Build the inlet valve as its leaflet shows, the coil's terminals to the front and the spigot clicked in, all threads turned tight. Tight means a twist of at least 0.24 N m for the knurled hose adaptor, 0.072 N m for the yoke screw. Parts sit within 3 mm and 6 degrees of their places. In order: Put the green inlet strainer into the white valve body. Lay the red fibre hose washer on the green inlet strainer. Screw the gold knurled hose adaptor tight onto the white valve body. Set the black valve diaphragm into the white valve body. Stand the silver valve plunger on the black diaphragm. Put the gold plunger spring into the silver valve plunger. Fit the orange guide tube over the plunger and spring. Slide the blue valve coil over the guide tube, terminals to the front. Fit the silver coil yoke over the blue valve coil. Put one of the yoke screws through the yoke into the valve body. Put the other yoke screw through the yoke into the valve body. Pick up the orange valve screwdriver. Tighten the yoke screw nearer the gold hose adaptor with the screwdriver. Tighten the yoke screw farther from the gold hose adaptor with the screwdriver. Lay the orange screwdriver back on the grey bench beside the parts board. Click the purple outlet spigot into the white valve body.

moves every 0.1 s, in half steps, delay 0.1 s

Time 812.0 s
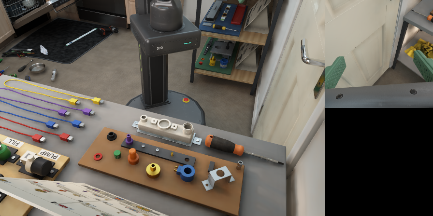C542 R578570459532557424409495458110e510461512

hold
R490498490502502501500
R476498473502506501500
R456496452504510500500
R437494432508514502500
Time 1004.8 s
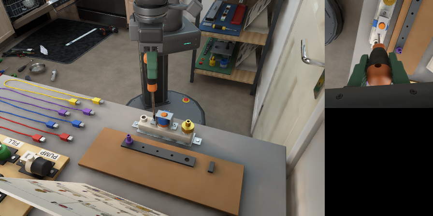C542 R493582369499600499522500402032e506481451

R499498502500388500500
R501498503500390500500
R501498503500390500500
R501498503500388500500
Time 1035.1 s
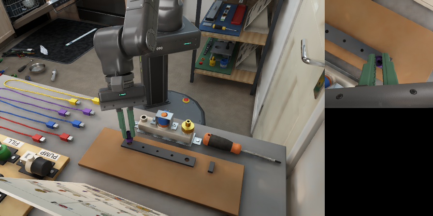C542 R478617353510590457403500477010e495492437

R534470577
R535486580500496500500
R527506557500496500500
R513516530
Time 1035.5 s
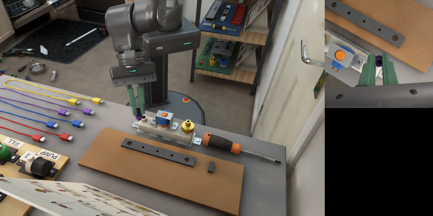C542 R485612369511589457403500475010e498484446

R505514512
hold
hold
hold
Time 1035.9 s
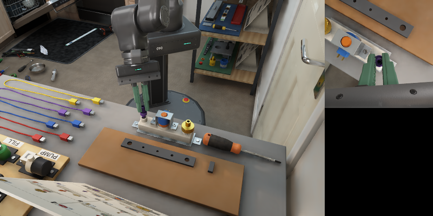C542 R486614371512590457403500474010e498485446

R502500501
R502502501
R501508503
R501512503
R501510503
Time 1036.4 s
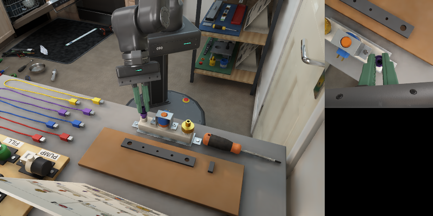C542 R486616371512590457403500474010e498486445

hold
hold
hold
hold
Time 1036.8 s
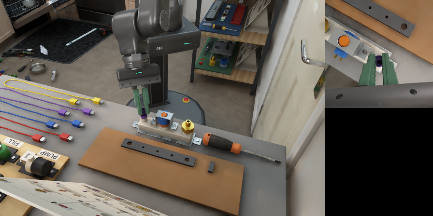C542 R486617371512590457403500474010e498486444

R501504503
R501510503
R502514501
R501518503
hold
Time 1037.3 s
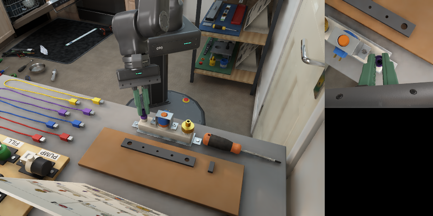C542 R486618371512589456403500474010e498487443

R501518503
hold
hold
R501512503
R501506503
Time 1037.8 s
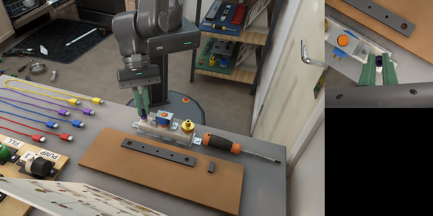C542 R486618371512589456403500474010e498487443

R501500503
R501494503
hold
hold
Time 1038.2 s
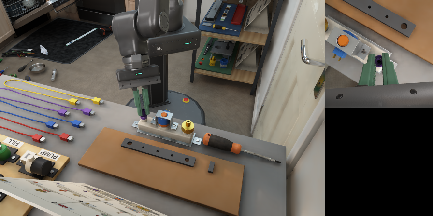C542 R486618371512589457403500474010e498487444

R501496503
R501498503
hold
hold
R501498503500500500514
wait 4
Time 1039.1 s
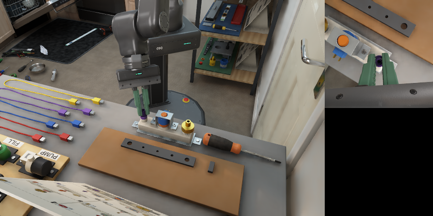C542 R486618371512589457403500474024e498487443

hold
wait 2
R501482503
R501464503
R502446504
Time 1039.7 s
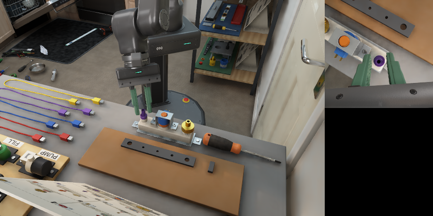C542 R486614371512589457403500474024e498485446

R505436503500500500517
R513428510
R522424515
R529424519
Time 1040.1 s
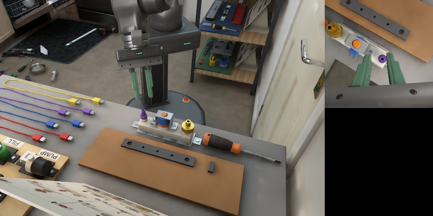C542 R488599372512589457403500474025e500477457

R531428522
R527444518
R516462512
R508484507
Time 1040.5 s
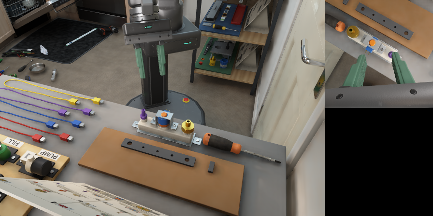C542 R494587375512589457403500474041e503471467

hold
hold
hold
hold
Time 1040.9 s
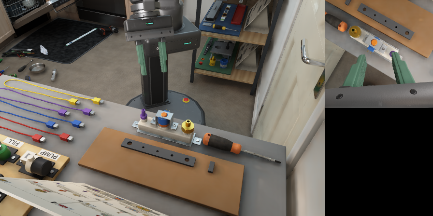C542 R494587376512589457403500474041e503471468

hold
hold
hold
hold
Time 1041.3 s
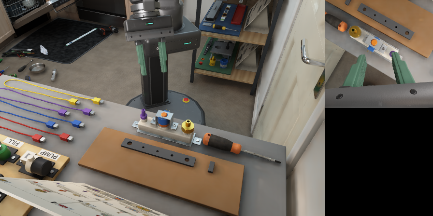C542 R494587376512589457403500474041e503471468

hold
hold
hold
hold
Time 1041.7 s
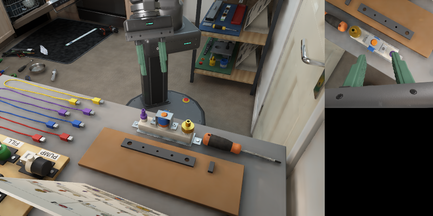C542 R494587376512589457403500474041e503471468

done
